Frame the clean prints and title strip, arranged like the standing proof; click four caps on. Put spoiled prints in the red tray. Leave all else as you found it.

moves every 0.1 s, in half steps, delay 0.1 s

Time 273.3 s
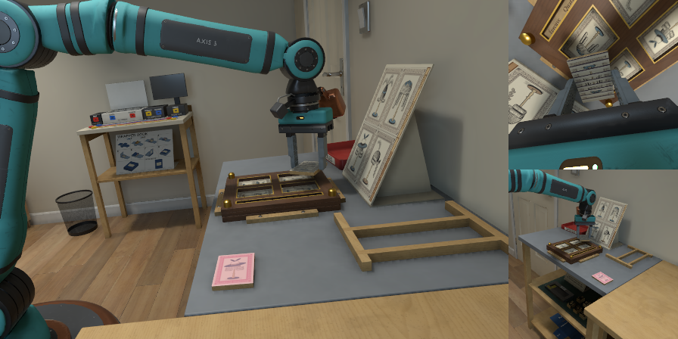C516 R531560445500600499409501542057

R565498639502448500500
R569498637502462500500
R578498630502476500500
R585498621500484500500
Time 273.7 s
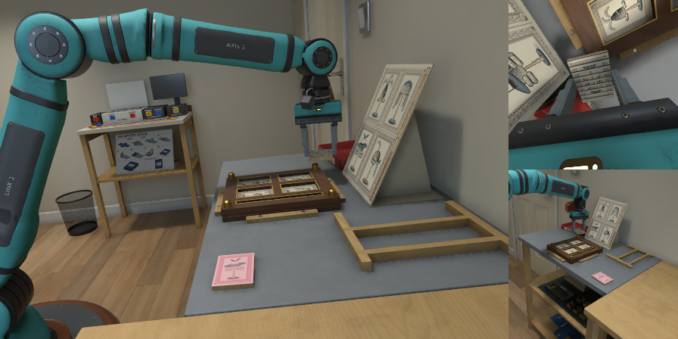C516 R543560469500600500401500517057

R597498603
R600498581
R588498544
R566500514502500500500
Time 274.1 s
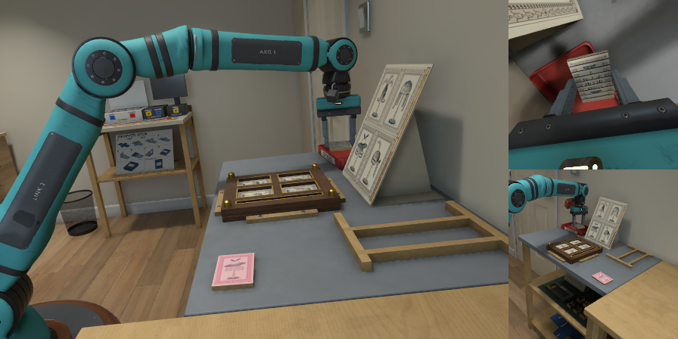C516 R560560485500600499401500513057

R538504498
R515512494
R504534498
R500550498
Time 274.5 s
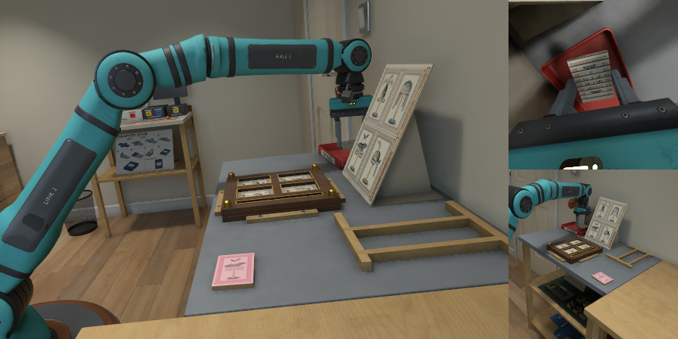C516 R565563485500600500401500513057

R498552498
R498538498
R498520498
R498510498
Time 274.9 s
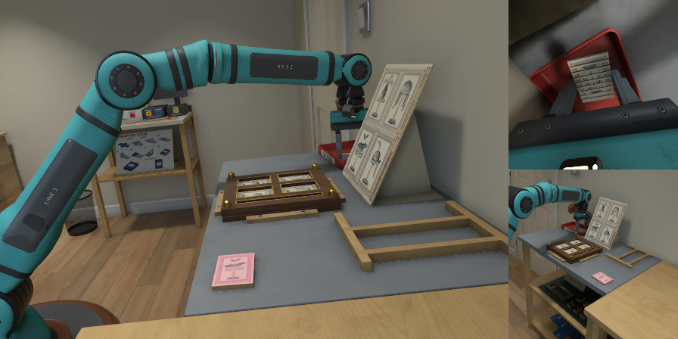C516 R565571485500600500401500513057

R498506498
R498504498
hold
hold
R498500498500500500510
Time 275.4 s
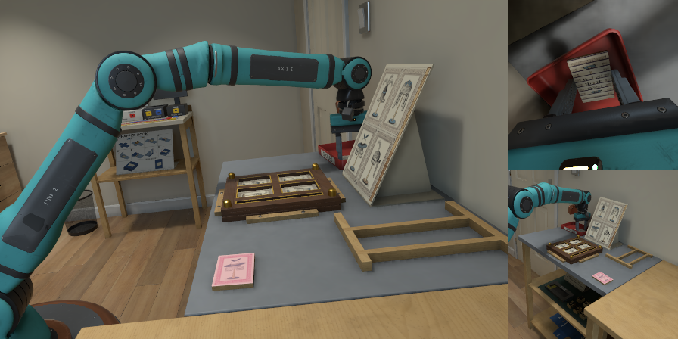C516 R565572485500600500401500513057

R498500498500500500508
hold
hold
R498488498
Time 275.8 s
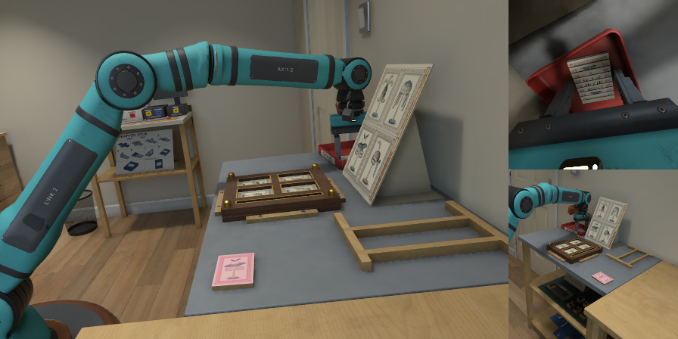C516 R565573485500600500401500513065

R498474498
R498454498
R498430498
R491430495
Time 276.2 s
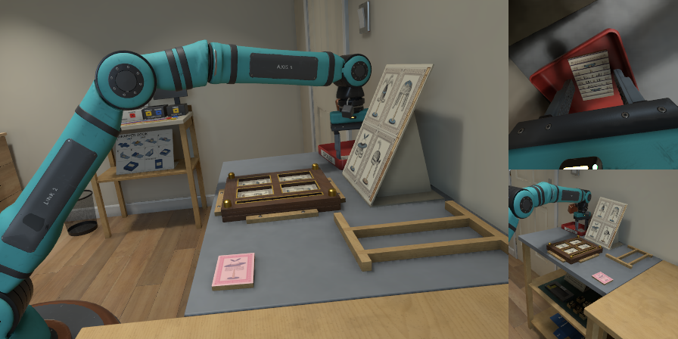C516 R565568485500600500401500513065

R478450488
R456474471500500500507
R428490450
R405494425
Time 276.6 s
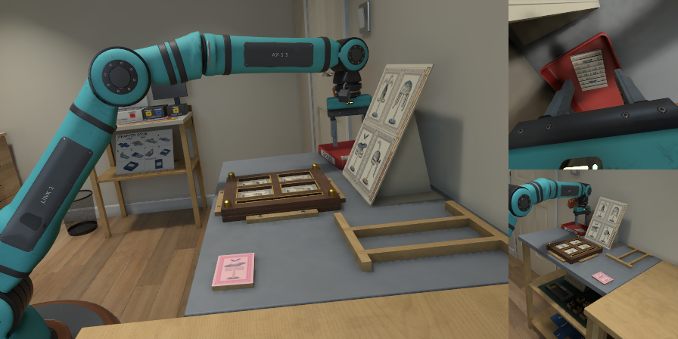C516 R560561482500600500401500513072

R392494406500498500500
R391496392
R396498385500496500500
R403498377
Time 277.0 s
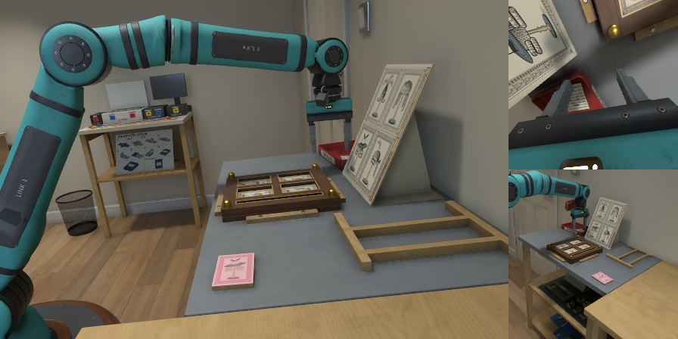C516 R542560466500600500401500512072

R410496372500496500500
R416496367500496500500
R421496362500496502500
R427496360498496502500
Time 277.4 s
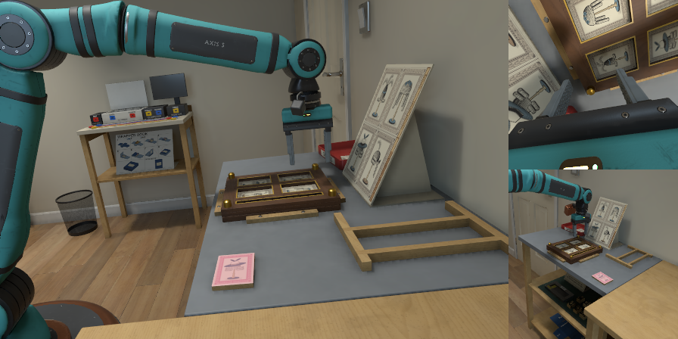C516 R527560443501600501400501509072

R431498359498494502500
R433498357
R437498356500496500500
R439496354500496500500
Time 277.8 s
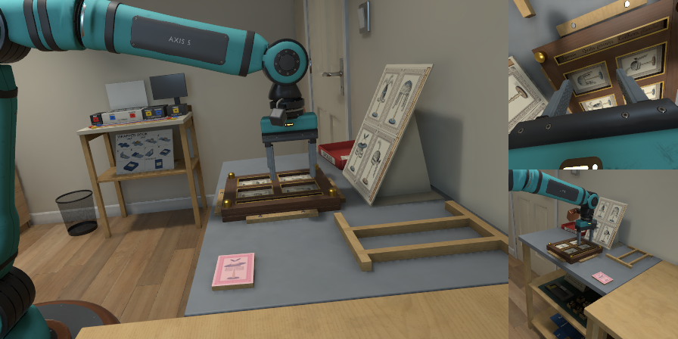C516 R515560419500600501400500506072

R439496354498496500500
R437496354498496500500
R437496356498496500500
R435498359
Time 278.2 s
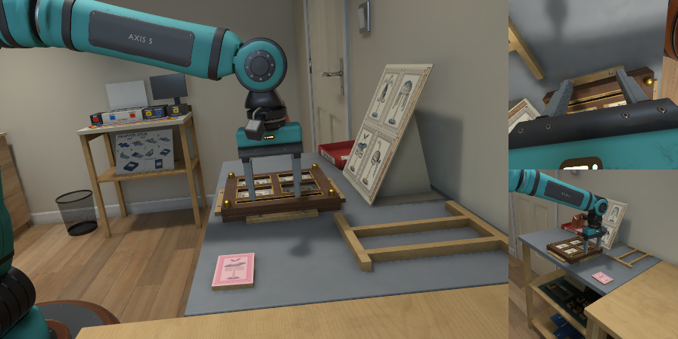C516 R504560393500600501400500504072

R433498361
R437502373
R445514394
R459524424
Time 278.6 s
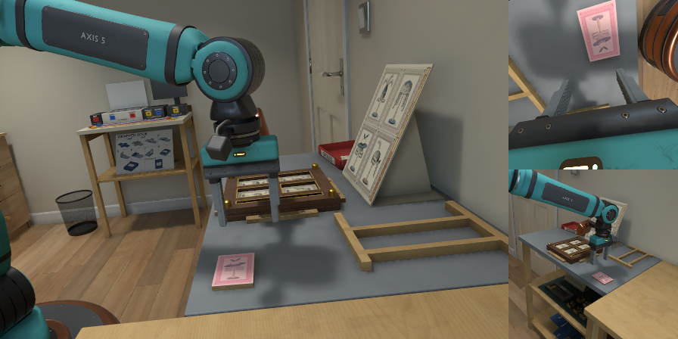C516 R493561370500600501400500503072

R475526457
R488520481498498500500
R495512495
hold
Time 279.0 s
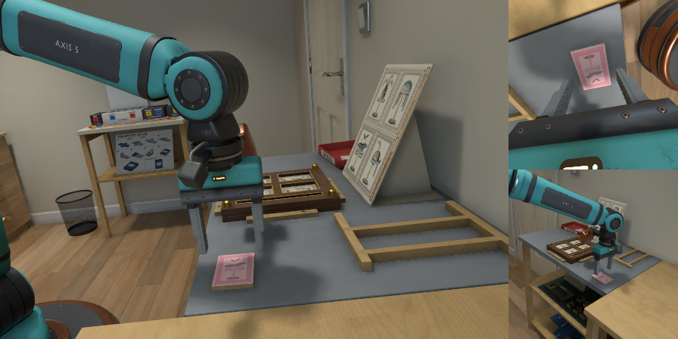C516 R489565362500600501400500502072

hold
hold
R500508500
R500520500
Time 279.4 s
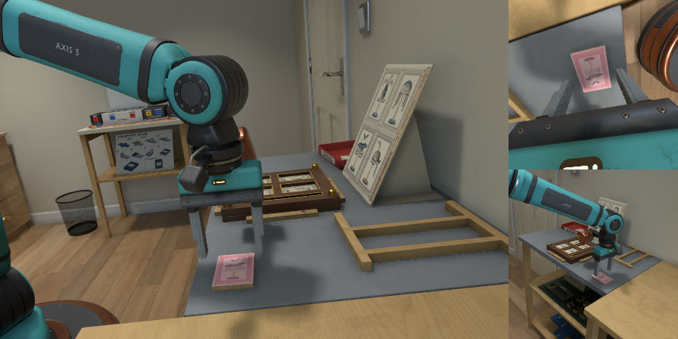C516 R489566362500600500400500502072

R500530500
R498530500
R498524500
R498518500
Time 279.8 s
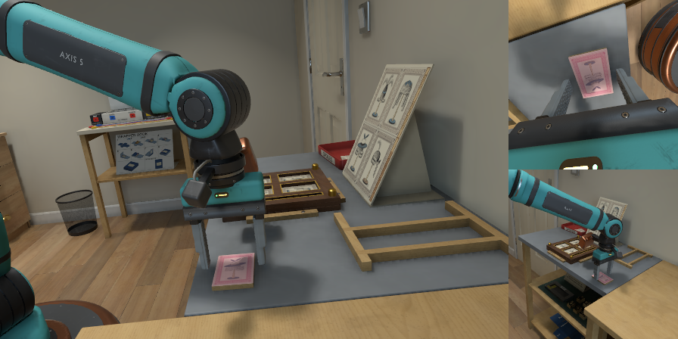C516 R489572362500600500400500502072

R498510500
R500506502500500500481
hold
hold
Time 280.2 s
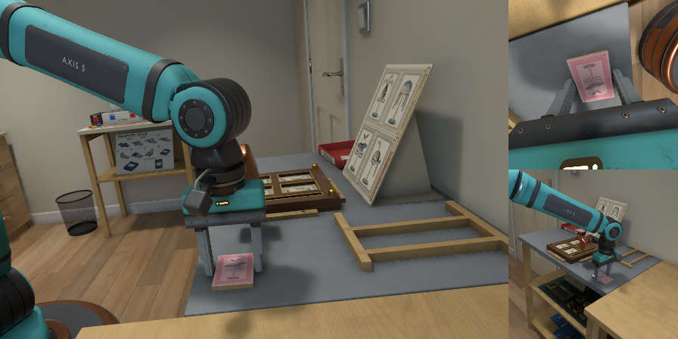C516 R489573362500600500400500502057

R498498500
R498496500
R498482500500500500494
R501464506
R509438521
R519424542
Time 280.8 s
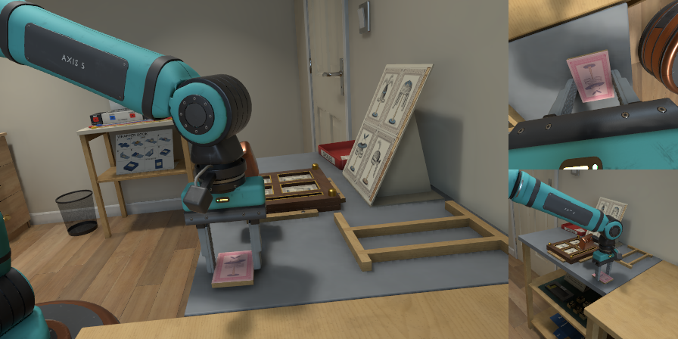C516 R489570362500600500400500502057

R537438576
R553462607
R566484629500498500500
R571494641
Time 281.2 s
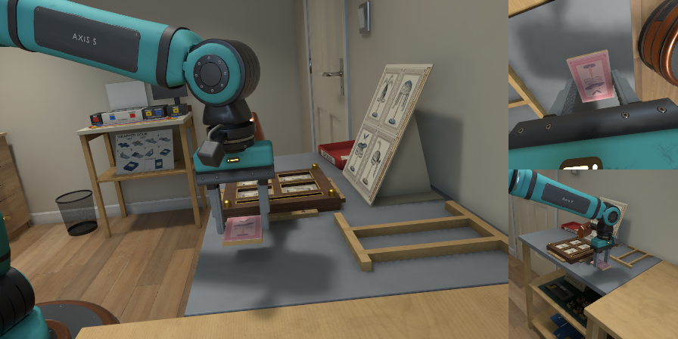C516 R496560376500600500400500502057

R573498644500496500500
R571498645502496500500
R571498645502494500500
R571498645502494498500
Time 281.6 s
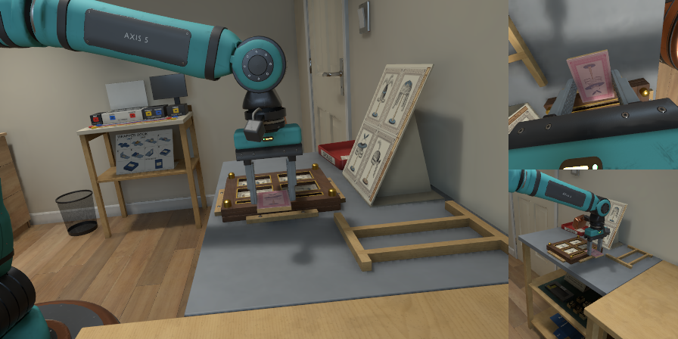C516 R509560401499600499400499500057

R573498644502494498500
R573498644502494498500
R573498644502492500500
R573498644502492500500
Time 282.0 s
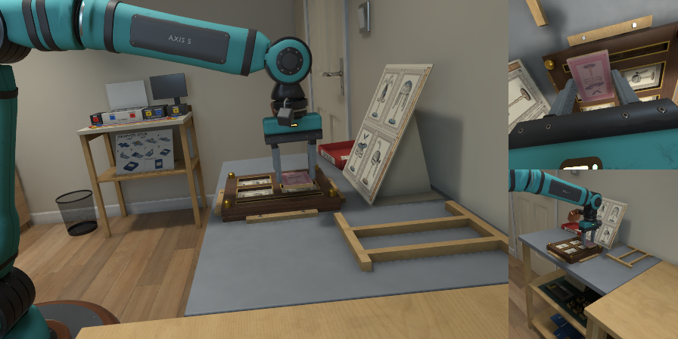C516 R522560426500600500400500496057

R573500644502492500500
R573500644
R573498644502494498500
R573498642500494498500
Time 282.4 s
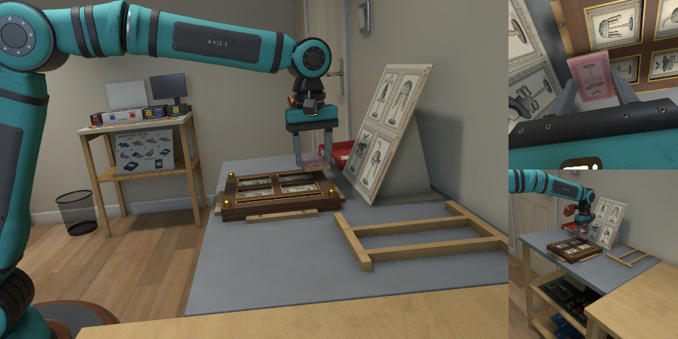C516 R535560451499600500400499492057

R573498642500494500500
R573498642502494500500
R575498642
R573498640502496498500
